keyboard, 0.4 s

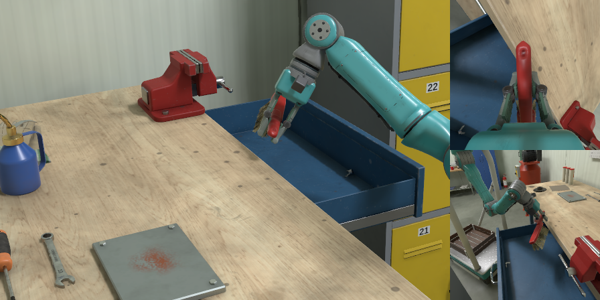R 64 585 1463, -51 83 -22, -86 -50 12, 20. Camera 781, -2 39 92, 100 5 0

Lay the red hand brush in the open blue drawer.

> d6 w32 k2 e23 l5 x20
